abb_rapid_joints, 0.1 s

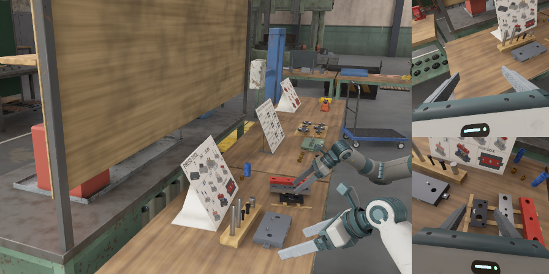R joints 30 52 -21 130 -137 87 36, 619 -332 84, 68 9 -73, 14 -99 0, 84. L joints 29 63 2 129 -107 82 18, 583 381 233, 72 -31 -62, -39 -92 1, 128. Torso joints 638. Base. Camera 571 1304 798, 27 -92 -29, -96 -29 2
T_ROB_R: MoveAbsJ [30.1,51.6,-21.2,129.6,-136.8,87.1,36.1], vmax, fine, tool0;
T_ROB_R: g_MoveTo 83.9;
T_ROB_L: MoveAbsJ [28.6,62.7,2.1,129.1,-107.5,81.6,17.9], vmax, fine, tool0;
T_ROB_L: g_MoveTo 128.0;
Set_torso [638.1];
Set_base [0.0,0.0,0.0];

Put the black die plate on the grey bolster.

T_ROB_R: MoveAbsJ [29.0,51.2,-21.6,128.4,-138.0,85.5,35.5], vmax, fine, tool0;
